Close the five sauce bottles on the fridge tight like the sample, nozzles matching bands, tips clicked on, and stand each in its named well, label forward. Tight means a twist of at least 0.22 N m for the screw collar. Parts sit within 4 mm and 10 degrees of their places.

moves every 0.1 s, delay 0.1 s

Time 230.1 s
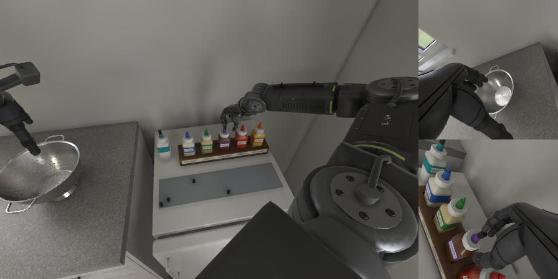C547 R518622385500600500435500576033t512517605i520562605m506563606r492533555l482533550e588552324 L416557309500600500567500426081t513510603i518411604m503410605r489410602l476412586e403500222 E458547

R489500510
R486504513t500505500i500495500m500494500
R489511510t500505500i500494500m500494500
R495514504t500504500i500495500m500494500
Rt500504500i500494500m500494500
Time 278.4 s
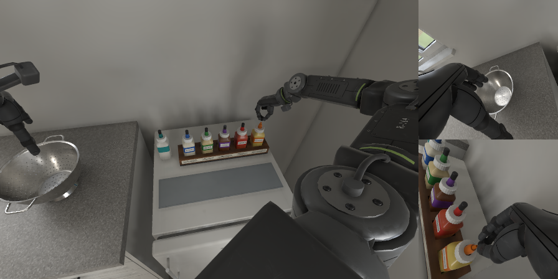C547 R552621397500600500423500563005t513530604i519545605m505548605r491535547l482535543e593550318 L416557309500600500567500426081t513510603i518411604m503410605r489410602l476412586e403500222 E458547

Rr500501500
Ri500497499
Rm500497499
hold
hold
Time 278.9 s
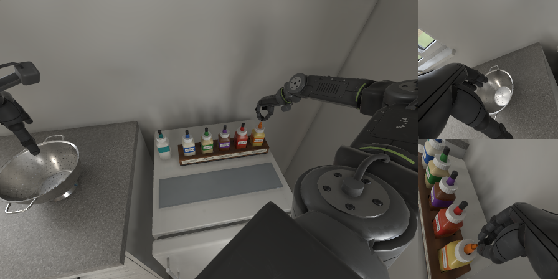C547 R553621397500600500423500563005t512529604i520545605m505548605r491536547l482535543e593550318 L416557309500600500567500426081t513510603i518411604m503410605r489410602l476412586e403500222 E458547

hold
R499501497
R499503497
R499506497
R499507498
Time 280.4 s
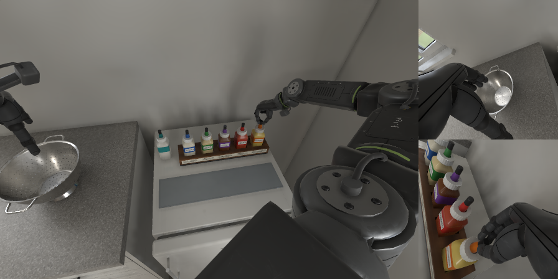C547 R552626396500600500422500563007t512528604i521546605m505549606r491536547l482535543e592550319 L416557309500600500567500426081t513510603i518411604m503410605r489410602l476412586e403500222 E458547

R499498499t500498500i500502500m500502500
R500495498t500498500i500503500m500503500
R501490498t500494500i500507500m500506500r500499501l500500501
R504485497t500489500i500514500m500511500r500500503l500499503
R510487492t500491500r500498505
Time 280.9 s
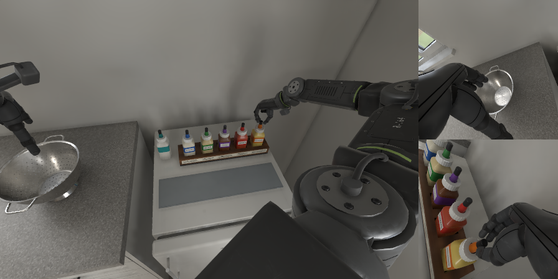C547 R553623396500600500423500564021t512522604i521554605m505556605r491536549l482535544e593550318 L416557309500600500567500426081t513510603i518411604m503410605r489410602l476412586e403500222 E458547

R515493487i499508500r500499503l501499504e511499487 Le500500501
R513500487l500500503
R507504492t501500500r500500502
R502508497l500500501
R501511500
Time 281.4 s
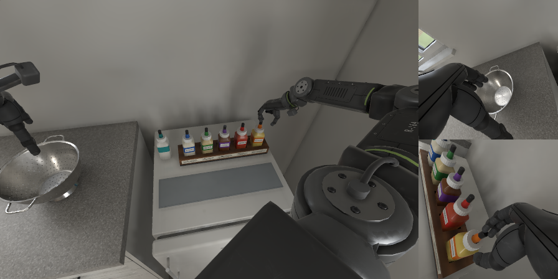C547 R557623393500600500423500564032t513517604i520562605m505561605r491534553l481534548e596550315 L416557309500600500567500426081t513510603i518411604m503410605r489410602l476412586e402500222 E458547

R500510498r500500502l501500501
hold
R501508499m500502501l500500501
R502508501i501502501m500503501l500499501
R503508502
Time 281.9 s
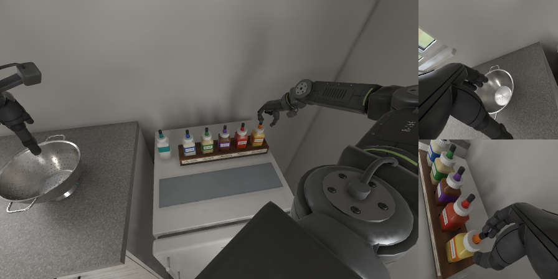C547 R557623394499600501423498564031t513517604i520561605m505560604r491534555l482533550e596550316 L416557310500600500567500426081t513510603i518411604m503410605r489410602l476412586e403500223 E458547

R504507502
R502501500m500504501
R501496498i500503502m500504502
R500495498
hold
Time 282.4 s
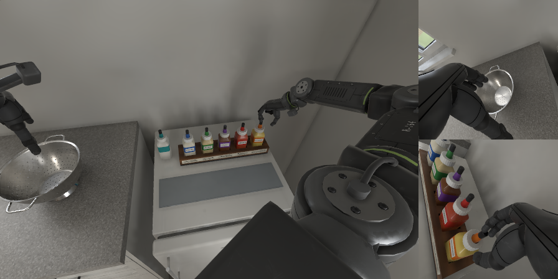C547 R557623393500600500423500564034t513517604i520563606m505564606r491534555l482533550e596550315 L416557310500600500567500426081t513510603i518411604m503410605r489410602l476412586e403500222 E458547

Ri500500499m500499500
R499497496i500499499m500498499
Ri500499499m500498499
R498498499t500502500i500495499m500496499
R491500505t500504500i500494500m500494500
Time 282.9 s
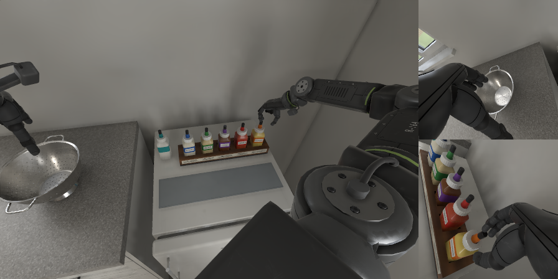C547 R557622393500600500423500564032t513517604i520561605m505562605r491534555l482533550e596549315 L416557309500600500567500426081t513510603i518411604m503410605r489410602l476412586e403500222 E458547

R485502511
R485508510t500503500i500496500m500495500
R491513505t500503500i500495500m500494500
R496511500t500503500i500495500m500495500
Rt500504500i500495500m500495500
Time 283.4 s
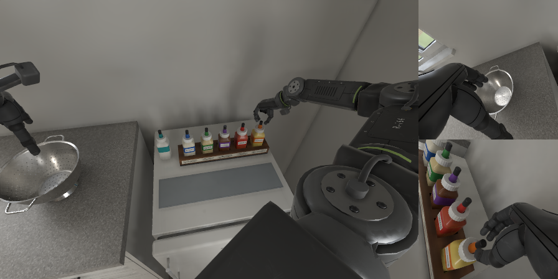C547 R553626396500600499423501564018t513522604i520553605m505553606r491534555l482533550e592551319 L416557309500600500567500426081t513510603i518411604m503410605r489410602l476412586e403500222 E458547

Rt500504500i500494500m500494500
Rt500504500i500494500m500494500
Rt500504500i500494500m500496500
Rt500504500i500494500m500500499
Rt499502500
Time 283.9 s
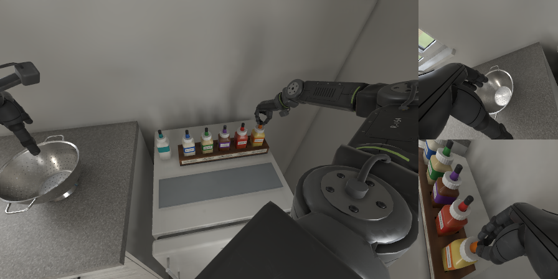C547 R552626396500600500423500564007t513527605i521545606m505548606r491534555l482533550e592551319 L416557309500600500567500426081t513510603i518411604m503410605r489410602l476412586e403500222 E458547

Rt500505498i498497498m500495498
Rt501510497i498496497m500491497r500500498l501500498
R500498498t501511496i498496497
R500495499i499496498r500500498l501500498
R500492498r500500498l501500498
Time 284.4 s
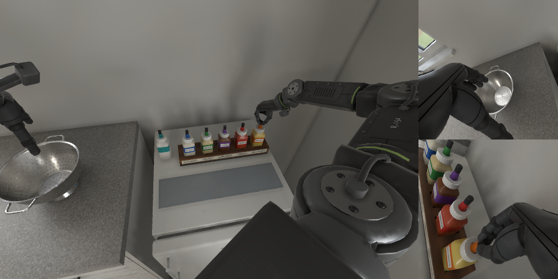C547 R552626396500600500423500564005t513529604i520544605m506548606r492534553l483533548e592551319 L416557309500600500567500426081t513510603i518411604m503410605r489410602l476412586e403500222 E458547

Rm499492496r500500498
R499494498r500500498l500500498
Rr500500498l500500498
Rt501512496i499495498m499491496r500500498l500500498
Rt501514495i498494498r500500498l500500498
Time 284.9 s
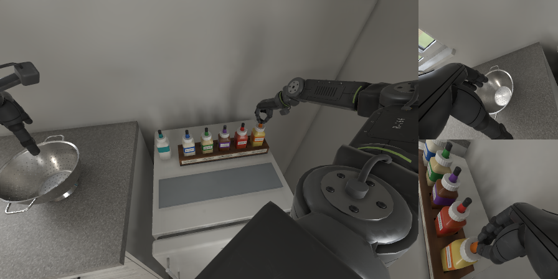C547 R552625396500600500423500564004t513529604i520544605m505547606r492534550l482533545e592551319 L416557309500600500567500426081t513510603i518411604m503410605r489410602l476412586e403500222 E458547

R500499498t501511496i499496498m499493496
R500502498t500504499i500499500m500498499r500500501l500500501
R500505498t500499500i500501500m501501500
Rt500498500i500502500m501501500
R500500498500499500500t500498500i500502500m500502500
R500493498t500498500i500503500m500502500
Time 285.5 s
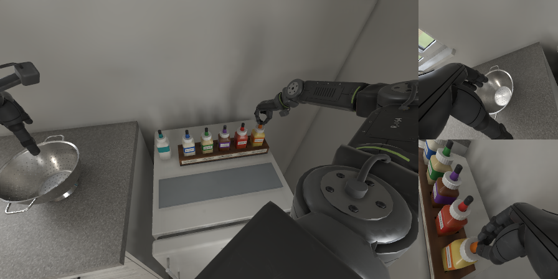C547 R552626396500600500423500564008t513527604i520546605m506549606r492534550l482533546e592551319 L416557309500600500567500426081t513510603i518411604m503410605r489410602l476412586e403500222 E458547

R501485498t500494500i500508500m500507500r500500501
R504472493t500489500i500516499m500512499r500500502l500500501
R509460485500499500500t500485500i500519500m500516499r500500503l500500503
R518453470500498500500t499485500i500516500m500515499
R526453457500496500500t499491500m500509500r500500502l500500502e530490453
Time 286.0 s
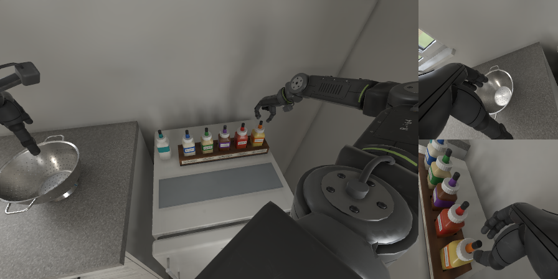C547 R554616394500600500422500562038t513514604i520564605m506564605r492534553l482533548e598548312 L416557309500600500567500426081t513510603i518411604m503410605r489410602l476412586e403500221 E458547

R532464448500495501500t500497500r500500502
R533476446500495501500l500500501
R527489456499496501500
R519496468499497500500
R510500482l501500501
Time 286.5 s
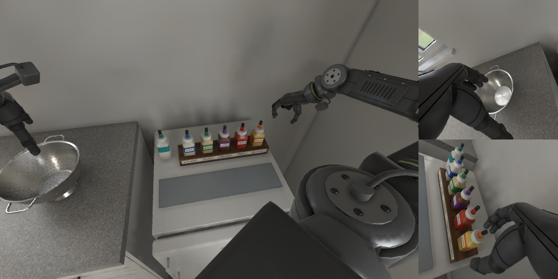C547 R566604375500600501418499558050t513508604i520570605m506571605r492534555l482533549e607545293 L416557309500600500567500426081t513510603i518411604m503410605r489410602l476412586e402500223 E458547

hold
hold
hold
hold
hold
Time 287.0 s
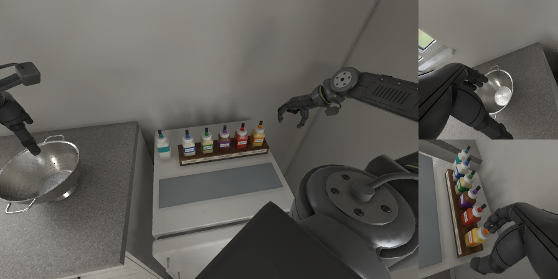C547 R568605372500600500418500557049t513508604i520570605m506571605r492534555l482533550e608545291 L416557309500600500567500426081t513510603i518411604m503410605r489410602l476412586e403500222 E458547

hold
hold
hold
hold
hold
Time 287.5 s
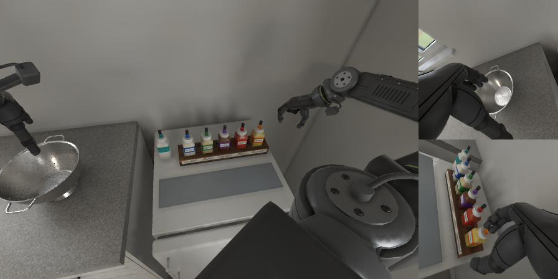C547 R568605372500600500418500557049t513508604i520570605m506571605r492534555l482533550e608545291 L416557309500600500567500426081t513510603i518411604m503410605r489410602l476412586e403500222 E458547

hold
hold
hold
hold
hold
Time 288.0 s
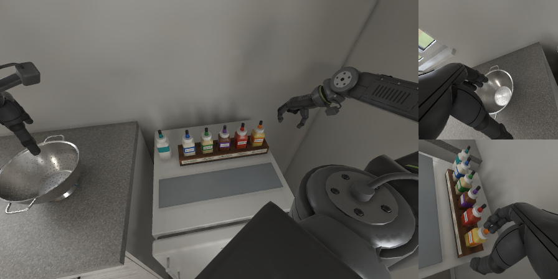C547 R568605372500600500418500557049t513508604i520570605m506571605r492534555l482533550e608545291 L416557309500600500567500426081t513510603i518411604m503410605r489410602l476412586e402500222 E458547

done
